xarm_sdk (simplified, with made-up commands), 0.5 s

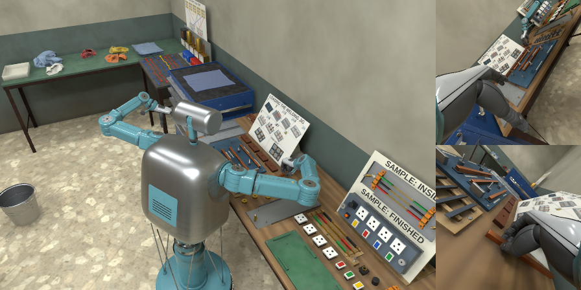R 546 -263 19, 11 20 -97, 47 85 22, 6, tips 14 36 124, 22 55 125, 5 58 125. L 386 439 180, 15 -21 -97, -56 79 -26, 96, tips 15 12 123, 21 -106 124, 4 -106 125. Base. Camera -764 -845 1198, 64 51 -57, 61 -79 -4
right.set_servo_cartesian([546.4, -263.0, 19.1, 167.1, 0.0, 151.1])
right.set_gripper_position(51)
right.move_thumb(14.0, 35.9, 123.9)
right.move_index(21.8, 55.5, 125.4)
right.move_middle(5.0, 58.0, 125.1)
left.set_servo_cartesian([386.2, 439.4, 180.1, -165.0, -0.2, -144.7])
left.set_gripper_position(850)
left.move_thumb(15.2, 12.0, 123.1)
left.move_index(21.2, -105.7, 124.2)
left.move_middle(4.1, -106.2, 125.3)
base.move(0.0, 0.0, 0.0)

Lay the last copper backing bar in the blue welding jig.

right.set_servo_cartesian([533.0, -287.2, 19.8, 167.1, -0.1, 151.1])
right.set_gripper_position(0)
right.move_thumb(20.4, 72.0, 104.6)
right.move_index(18.9, 30.6, 112.0)
right.move_middle(5.0, 44.6, 118.4)
left.set_servo_cartesian([385.7, 439.3, 180.3, -165.1, -0.2, -144.7])
base.move(-0.1, 0.0, 0.0)
